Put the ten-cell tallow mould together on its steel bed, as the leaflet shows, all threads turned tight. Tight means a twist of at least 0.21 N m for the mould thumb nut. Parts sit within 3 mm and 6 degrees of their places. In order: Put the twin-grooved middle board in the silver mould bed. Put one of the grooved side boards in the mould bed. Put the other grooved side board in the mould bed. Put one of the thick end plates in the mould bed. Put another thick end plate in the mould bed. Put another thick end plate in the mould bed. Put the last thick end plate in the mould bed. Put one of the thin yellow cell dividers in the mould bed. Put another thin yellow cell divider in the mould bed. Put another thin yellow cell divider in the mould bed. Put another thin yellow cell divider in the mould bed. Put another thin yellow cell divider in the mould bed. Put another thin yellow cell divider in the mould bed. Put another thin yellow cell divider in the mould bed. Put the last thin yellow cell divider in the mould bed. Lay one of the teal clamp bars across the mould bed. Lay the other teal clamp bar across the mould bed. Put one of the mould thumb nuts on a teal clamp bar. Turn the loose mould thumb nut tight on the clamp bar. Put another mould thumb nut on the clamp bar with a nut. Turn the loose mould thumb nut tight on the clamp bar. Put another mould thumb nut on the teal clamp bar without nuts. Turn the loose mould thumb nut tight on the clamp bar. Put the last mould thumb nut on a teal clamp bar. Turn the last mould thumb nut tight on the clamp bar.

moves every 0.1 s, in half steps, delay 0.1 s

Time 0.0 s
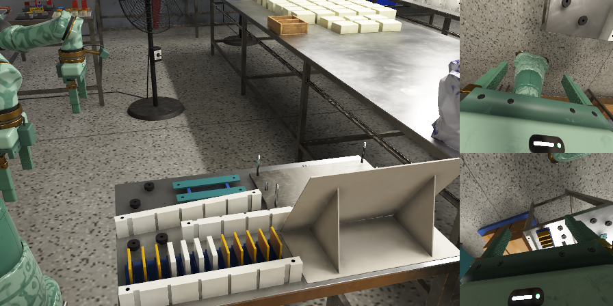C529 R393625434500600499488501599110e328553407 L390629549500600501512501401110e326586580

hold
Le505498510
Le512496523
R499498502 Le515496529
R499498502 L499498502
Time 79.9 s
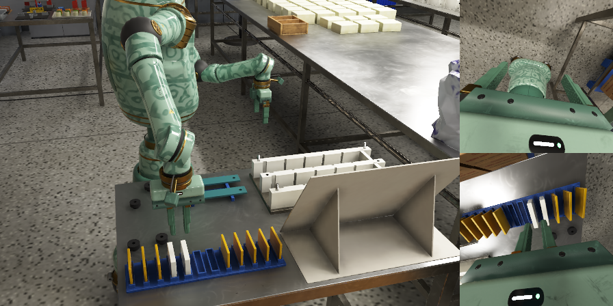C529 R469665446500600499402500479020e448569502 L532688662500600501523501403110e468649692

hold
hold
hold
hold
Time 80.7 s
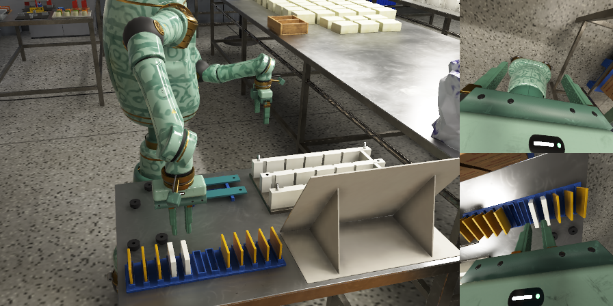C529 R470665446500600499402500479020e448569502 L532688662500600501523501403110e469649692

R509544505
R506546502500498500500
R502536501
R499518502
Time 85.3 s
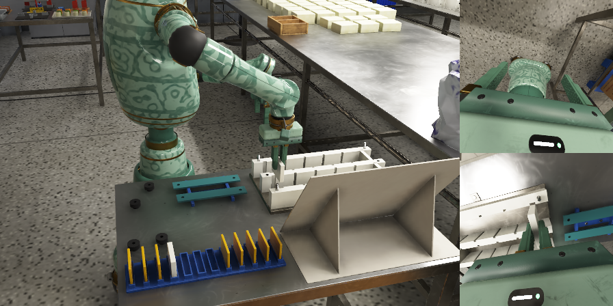C529 R533667520500600500403500477011e474574502 L532689662500600501523501403110e469649692

hold
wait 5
R498498499
hold
hold
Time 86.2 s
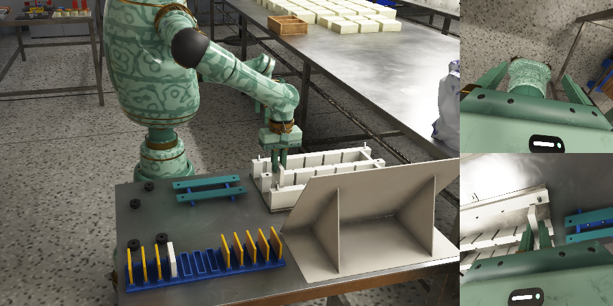C529 R533669520500600500403500477011e475575502 L532689662500600501523501403110e469649692

hold
R500506500
R500512500
R500514500498500499500
R500514500
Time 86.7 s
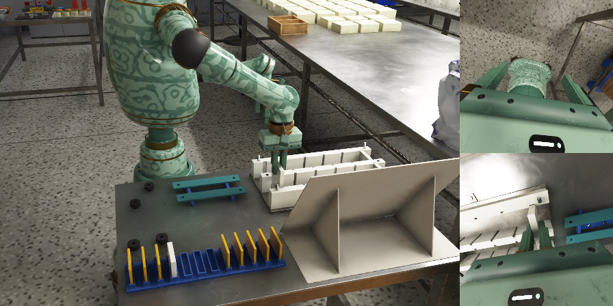C529 R533670520500600500403500477011e475575502 L532689662500600501523501403110e469649692

hold
hold
hold
R500518500
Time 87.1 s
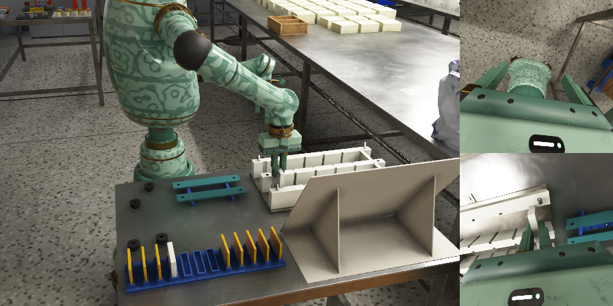C529 R533672520501600499403501477011e476576502 L532689662500600501523501403110e469649692

R500536500
R500544500
R498542499
R499532502
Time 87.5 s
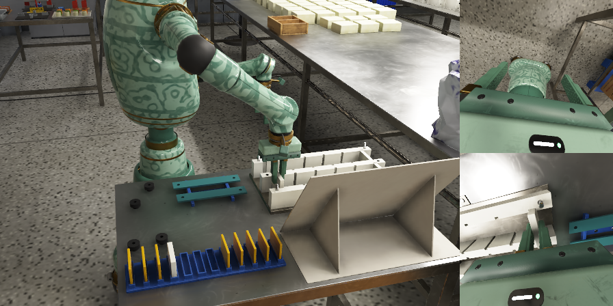C529 R533679520501600499403500477011e478580503 L532689662500600501523501403110e469649692

R499522502
R500512500
R500502500500500500510
R500502500500500500509
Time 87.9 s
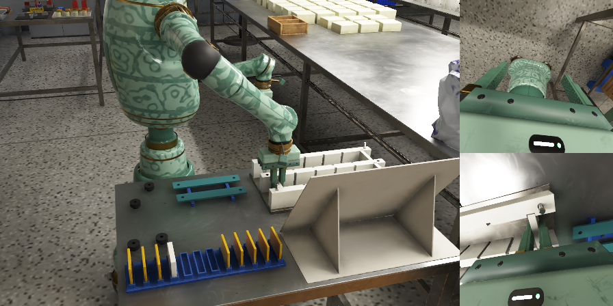C529 R533684520501600499403501477011e480582503 L532688662500600501523501403110e469649692

hold
hold
R500494500
R500472500
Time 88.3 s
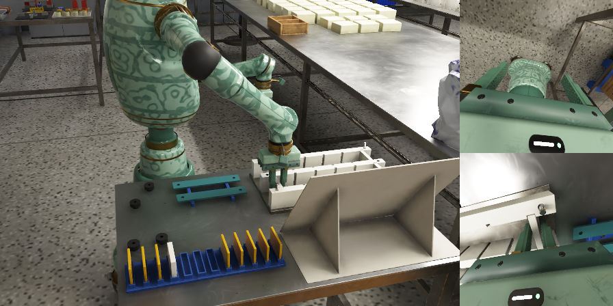C529 R533685520501600499403500477020e481583504 L532689662500600501523501403110e469649692

R498450499
R489434491
R477430478
R455452454e447454494
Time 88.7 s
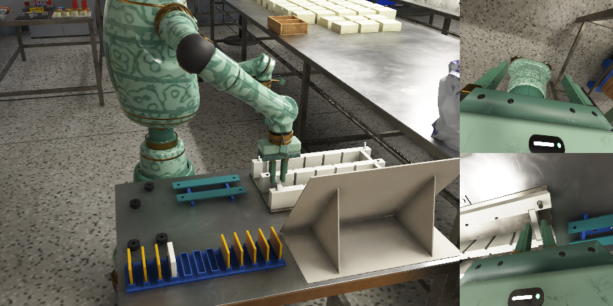C529 R532675519501600499403501477020e476577502 L532689662500600501523501403110e469649692

R435480431e440460496
R422496418e442458500
R415500412
R413500411
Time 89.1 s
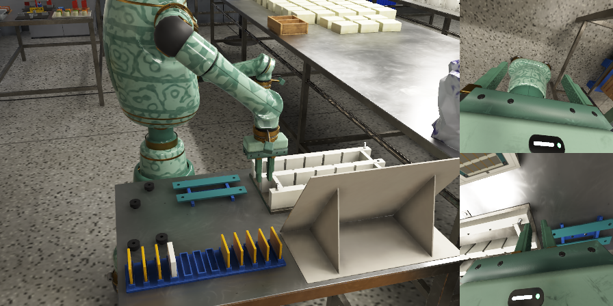C529 R520669505501600499403501477020e464567502 L532688662500600501523501403110e469649692

R415498409
R415498409
R415500409e455498504
R415500409e456510502
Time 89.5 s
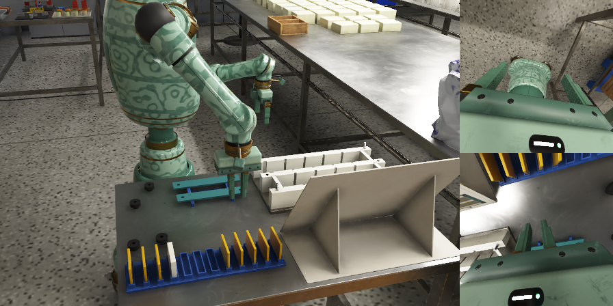C529 R500668485501600499403501477020e454561503 L532688662500600501523501403110e469649692

R415498409e462514502
R413498411e467520501
R415498412e474528499
R422498418e481534497
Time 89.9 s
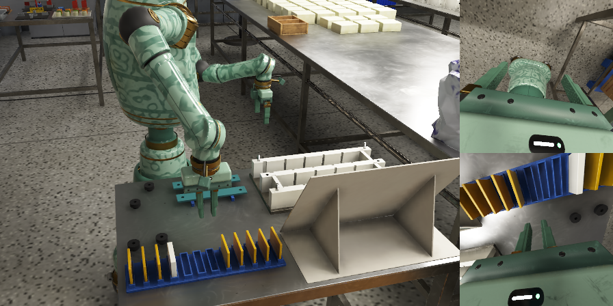C529 R481669465501600500403501477020e445564503 L532688662500600501523501403110e469649692

R432500426e487538497
R446510441e500540494
R458522457
R478528476
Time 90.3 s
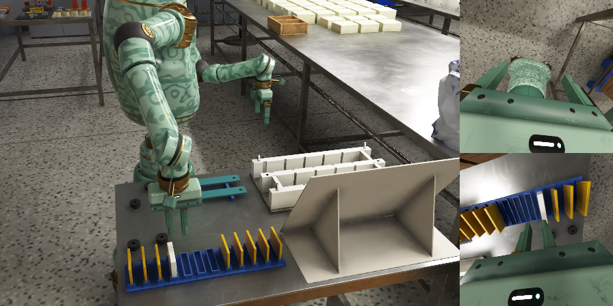C529 R466670448501600500403501478020e442573503 L532688662500600501523501403110e469649692

R495528490
R500518497
hold
hold
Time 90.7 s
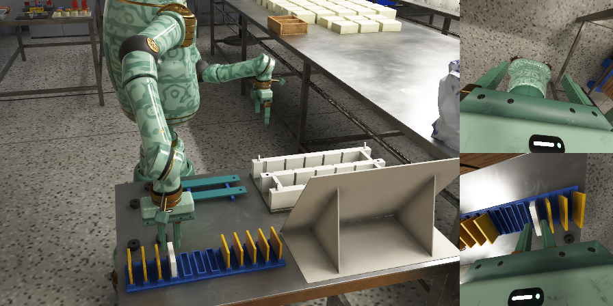C529 R463675445501600500403501477020e444579502 L532689662500600501523501403110e469649692

hold
hold
R500512503
R502526504
R503534503
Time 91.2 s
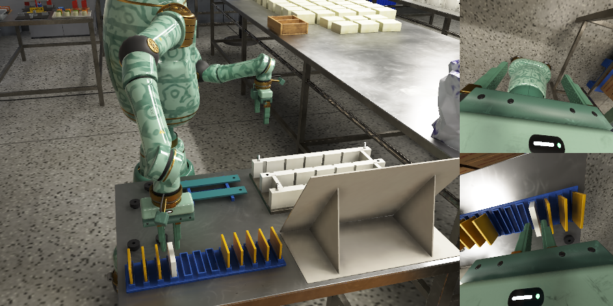C529 R463676445500600499403500477020e445580502 L532688662500600501523501403110e469649692

R501534498
R498528499e502530501
R500520500e495528503
R499512502e496518505
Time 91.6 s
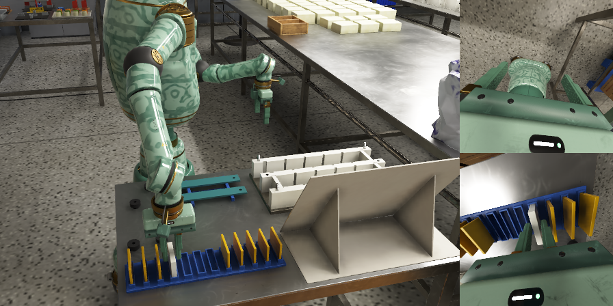C529 R463684445501600500403500477020e446586502 L532689662500600501523501403110e469649692

R499504502500500500480e495506503
hold
R500498500
hold
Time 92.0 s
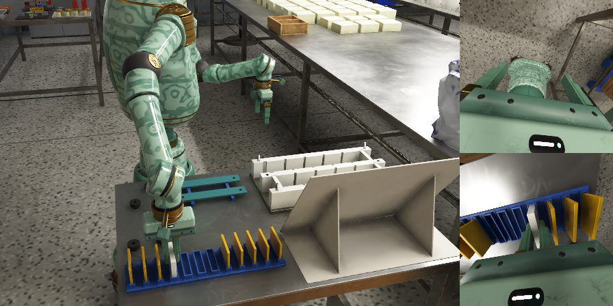C529 R463686446500600500403500477011e445589502 L532688662500600501523501403110e469649692

R500494500
R500474500
R499450502
R499430502
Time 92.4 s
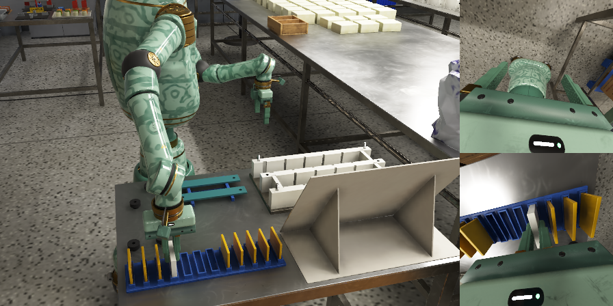C529 R463683445500600499403500477011e445586502 L532689662500600501523501403110e469649692

R500420503
R510420516
R521432534
R539458562e480442514
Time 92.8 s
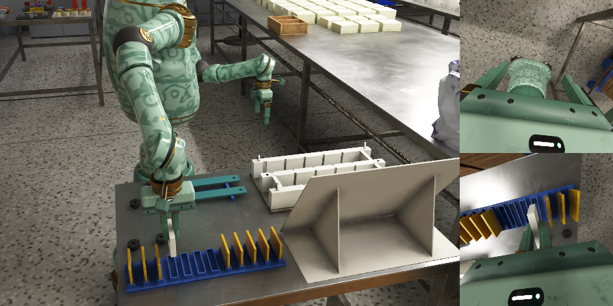C529 R464667447500600499403500477011e441572503 L532688662500600501523501403110e469649692

R555484586e486452514
R566496598e504458508
R569500604e513462506
R570500606e520470504
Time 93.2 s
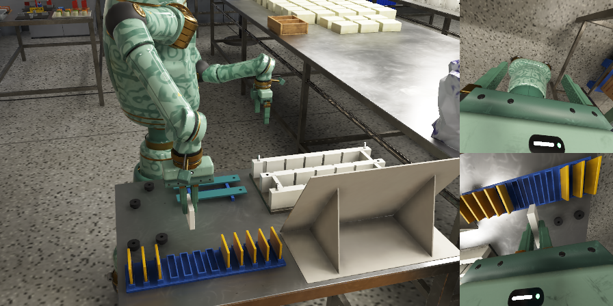C529 R476661464500600499403500477011e439560506 L532688662500600501523501403110e469649692

R570498606e526476501
R570498606e531484497
R569500604e538492496
R569500604e542502494
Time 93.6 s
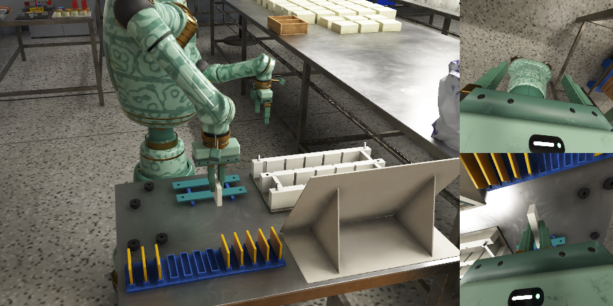C529 R491661487500600499403500477011e444554506 L532688662500600501523501403110e469649692

R569500604e543512489
R569500604e550522487
R568500602e556534487
R568500602e559544487
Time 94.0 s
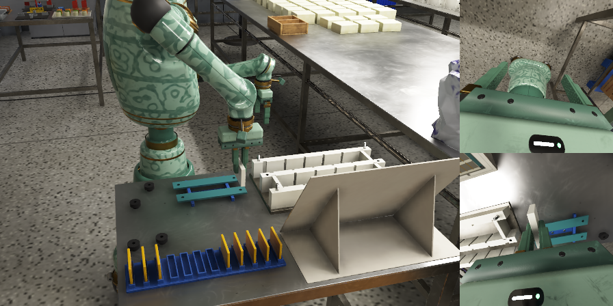C529 R507661510500600499403500477011e455556504 L532688662500600501523501403110e469649692

R568498600e562552489
R560498590
R552502578
R540516561
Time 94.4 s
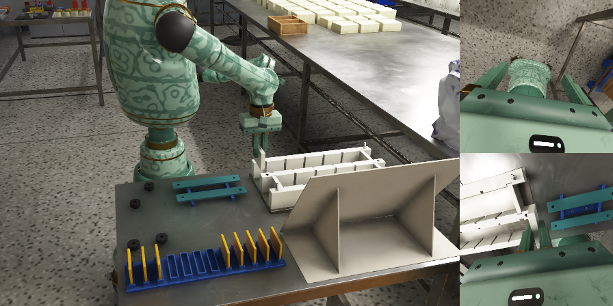C529 R521661532500600499403500477011e468567502 L532689662500600501523501403110e469649692

R529528543
R515532523
R505530510
R499518502
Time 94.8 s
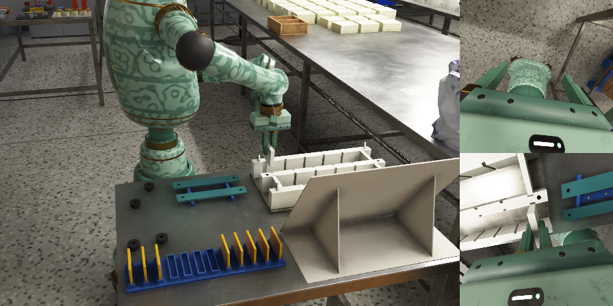C529 R528666542500600499403500477011e478577503 L532689662500600501523501403110e469649692

hold
hold
hold
hold
R499506502
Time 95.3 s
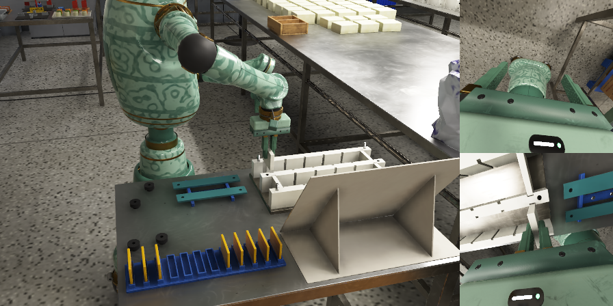C529 R528669542501600500403501477011e478578503 L532689662500600501523501403110e469649692

R499514502
R500516500
R500514500
hold
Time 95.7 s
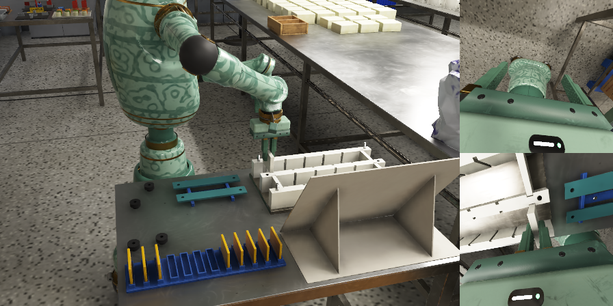C529 R528671542501600500403501477011e479579503 L532689662500600501523501403110e469649692

R500502500498500499500
hold
hold
R499516502
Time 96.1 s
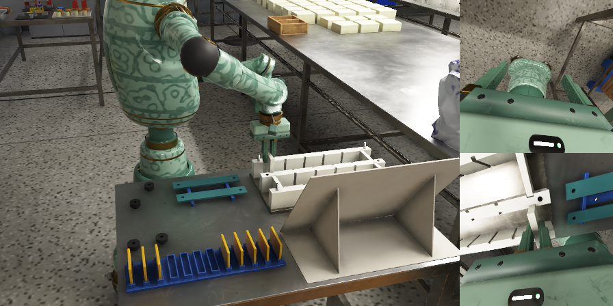C529 R528673542501600499403501477011e480580503 L532689662500600501523501403110e469649692

R497536500
R498544499
R500542500
R498532499
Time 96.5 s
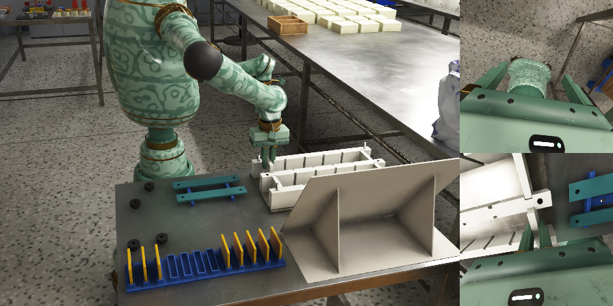C529 R528679542501600499403501477011e482584504 L532689662500600501523501403110e469649692

R498522499
R499510502
R499502502499500502510
R499502502499500502509
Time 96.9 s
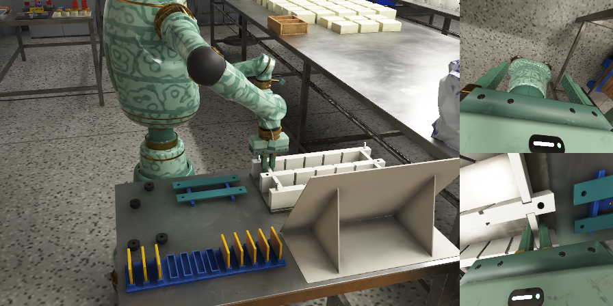C529 R528684542501600499403501477011e483586505 L532688662500600501523501403110e469649692

R500502500500500500500
hold
R498494499
R500476500
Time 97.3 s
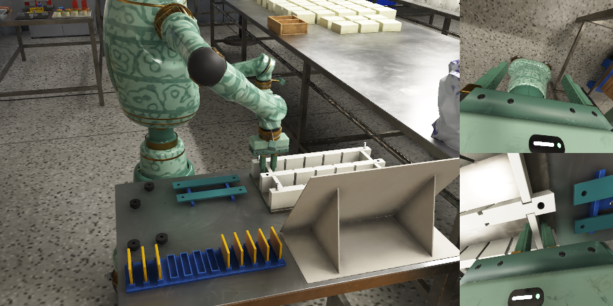C529 R528685542501600499403500477020e484587505 L532689662500600501523501403110e469649692

R500454500
R492436494
R485430484500500500495
R464450462
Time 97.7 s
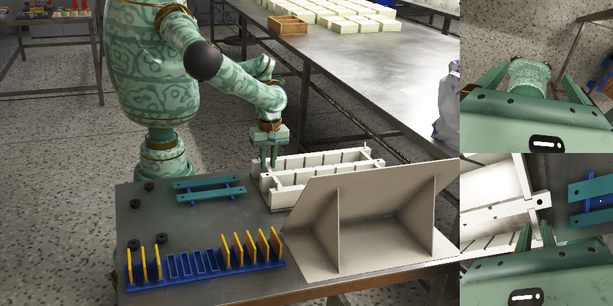C529 R528676541501600499403501477020e480581503 L532689662500600501523501403110e469649692

R445474438
R431490420e438434499
R424498414e436438504
R420500411e443444509
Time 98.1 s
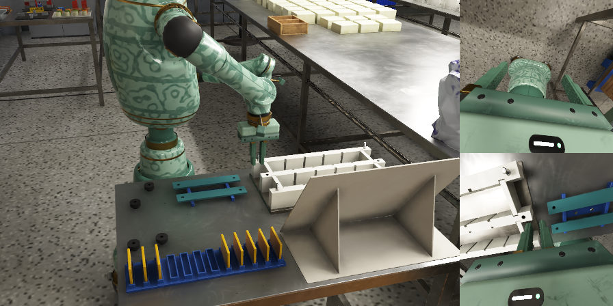C529 R517668529501600499403500477015e468567502 L532689662500600501523501403110e469649692

R420500411e446450512
R422498410
R422498410
R420498411
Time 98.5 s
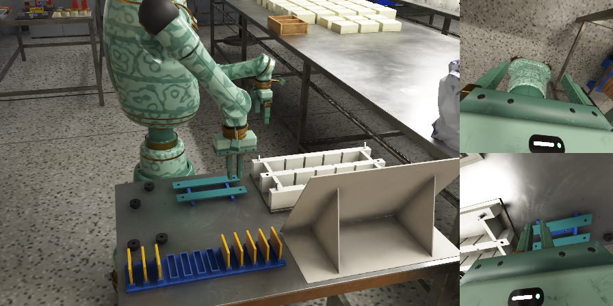C529 R499669509501600499403501477015e456555505 L532689662500600501523501403110e469649692

R420500411e454492508
R422500410502500501500e448506506
R422498410e449514504
R420498411e449520504
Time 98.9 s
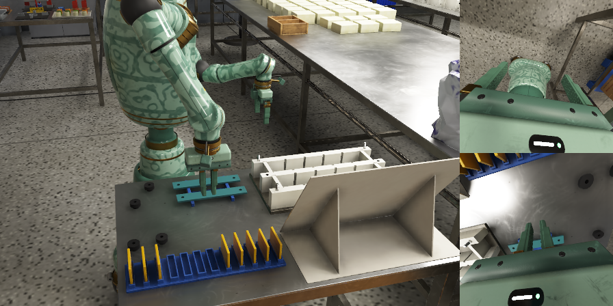C529 R482669489501600500403501478015e446553506 L532689662500600501523501403110e469649692

R420498411e452528504
R423498411e458534503
R423498411
R422500410
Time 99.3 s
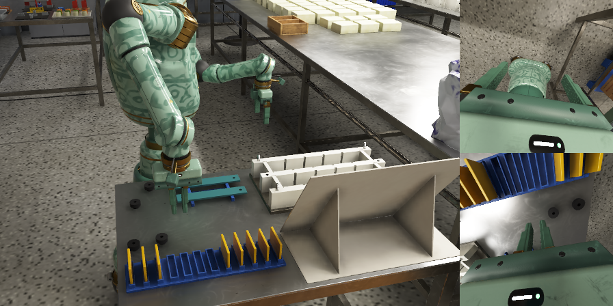C529 R464668469501600500403501478015e435560507 L532689662500600501523501403110e469649692

R423500411
R431498420
R440500431
R453510444
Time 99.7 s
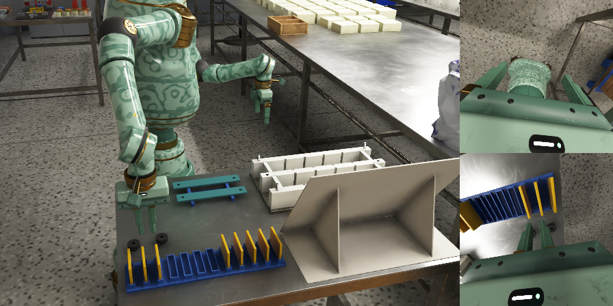C529 R448668450501600500403501478015e432571506 L532688662500600501523501403110e469649692

R467522456e515570495
R482528474e508562499
R494528492e503540503
R498516499
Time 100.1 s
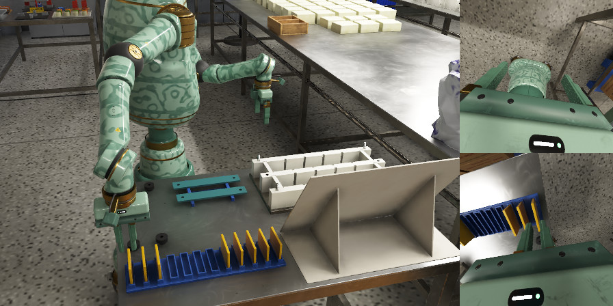C529 R440673440501600500403501478015e435585505 L532688662500600501523501403110e469649692

hold
hold
hold
hold
R503512500
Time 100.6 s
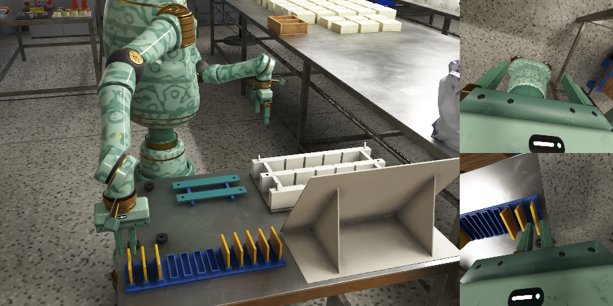C529 R440675440500600500403500478015e435588505 L532688662500600501523501403110e469649692

R504526498e506534502 Le500498500
R503534497e508546506
R498536499e512544505 Le500498500
R500530500e515538504
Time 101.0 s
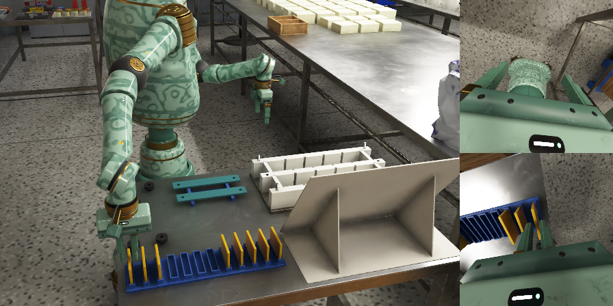C529 R440680440500600500403500477015e437594505 L532688662500600501523501403110e469650692

R500522500e515528504
hold
R500502500499498502485
hold
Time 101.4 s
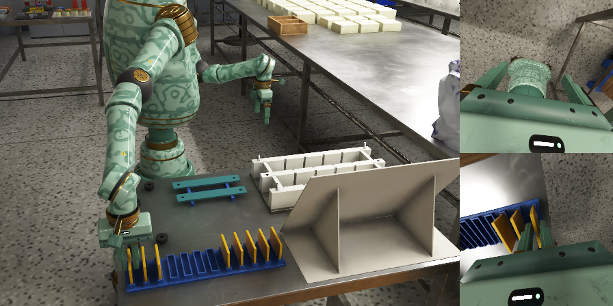C529 R440685440500600500403500478015e439600506 L532688662500600501523501403110e469649692

hold
hold
R499496502
R499474502
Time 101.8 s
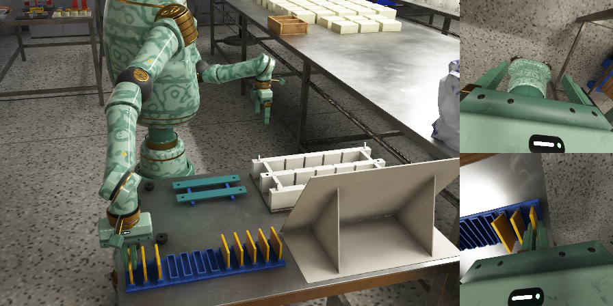C529 R440685440500600499403499477005e439600506 L532689662500600501523501403110e469649692

R500448500
R499428502
R502418504e466432503
R514422517e462432507
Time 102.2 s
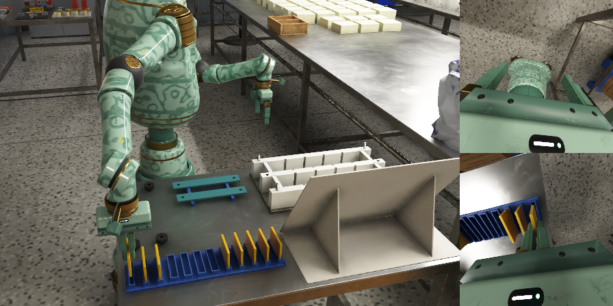C529 R440675440499600499403499477005e433590506 L532688662500600501523501403110e469649692

R531434534
R554460557
R576486578
R588498588e485464511
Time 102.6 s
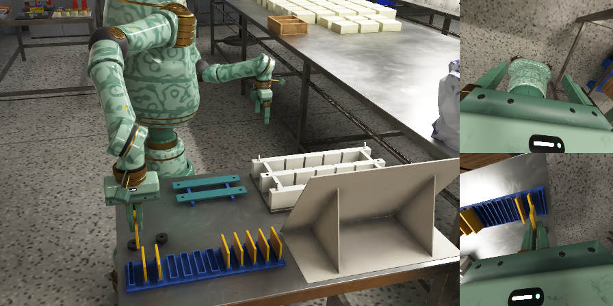C529 R447661447499600498403499477005e425574508 L532688662500600501523501403110e469649692

R590502592
R590502592
R593500592
R593500592e522490493
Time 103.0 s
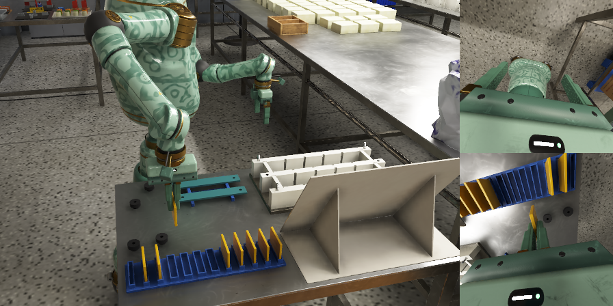C529 R466661467499600498403499477005e425566510 L532688662500600501523501403110e469649692

R590500592e529500488
R590500592e537502484
R590500592e545504481
R591500591e555512479
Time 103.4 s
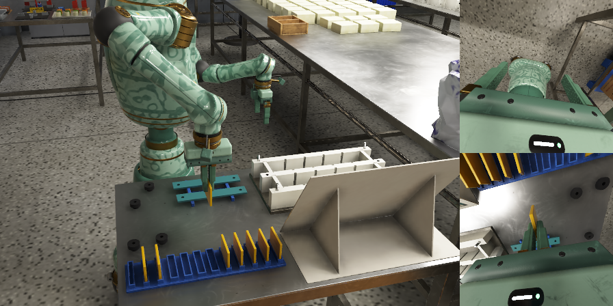C529 R487661487500600499403499477005e431564507 L532688662500600501523501403110e469649692

R591500591e563518478
R588500591501502498500e572524480
R588500591e581528482
R590500589e588534486
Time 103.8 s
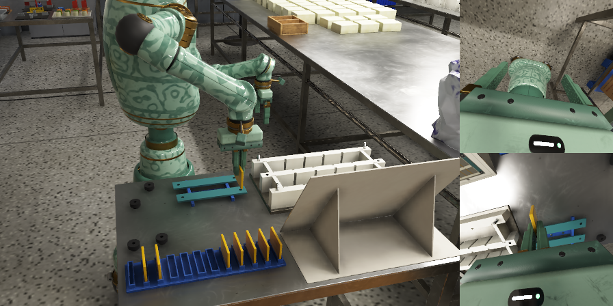C529 R507661507500600499403500477005e446568503 L532689662500600501523501403110e469649692

R591498591e592538491
R590498589
R586498587
R579500580
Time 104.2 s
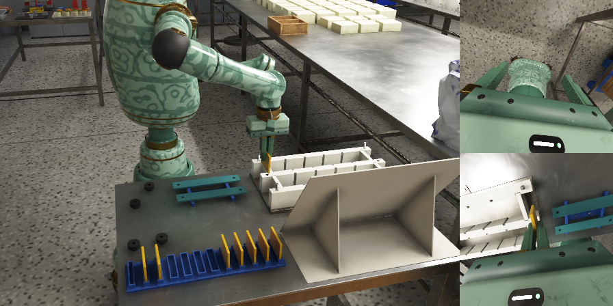C529 R527661527500600499403500478005e467576501 L532689662500600501523501403110e469649692

R568502571
R553514555
R540526539
R522532521
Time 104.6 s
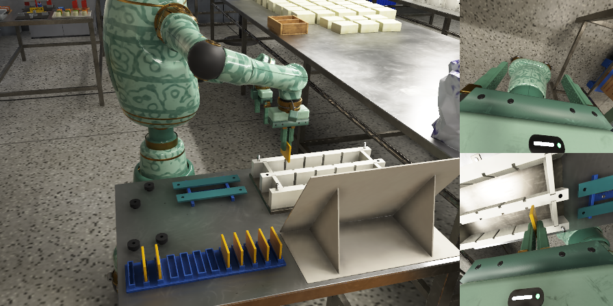C529 R542663543500600499403500478005e486583505 L532689662500600501523501403110e469649692

R505530507
R499518502
hold
hold
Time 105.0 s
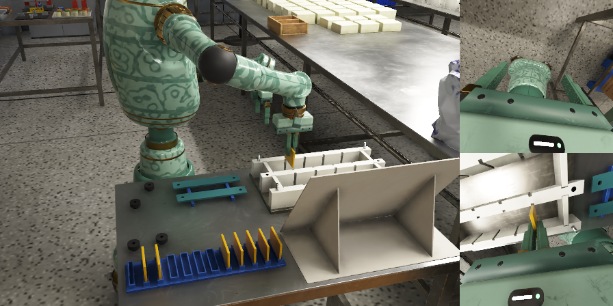C529 R545669546500600500403500478005e490586507 L532688662500600501523501403110e469649692

hold
hold
R498506499
R500512497500498500500
R501514498
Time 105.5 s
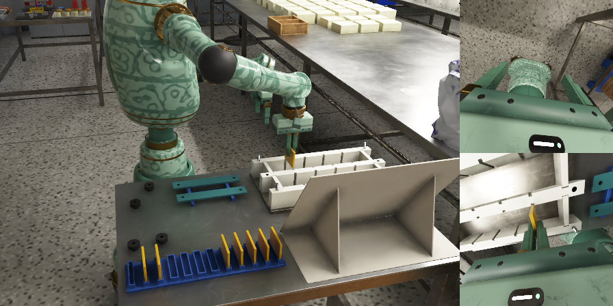C529 R545670545500600500403500478005e490586507 L532688662500600501523501403110e469649692

R500514500
hold
hold
hold
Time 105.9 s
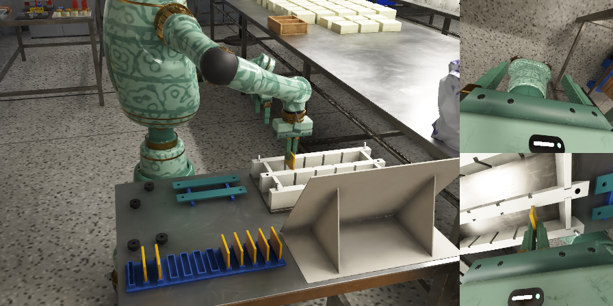C529 R545672545500600500403500477005e491587508 L532689662500600501523501403110e469649692

R500518500
R500538500
R499544502
R499542502
